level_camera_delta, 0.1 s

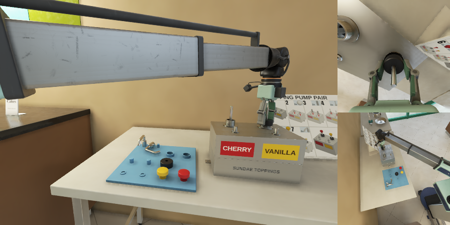R 376 141 589, 0 100 0, 87 0 49, 48. Base. Camera 1100, 0 19 98, 100 -1 0

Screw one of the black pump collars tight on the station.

R500501500500577500495 B500500500
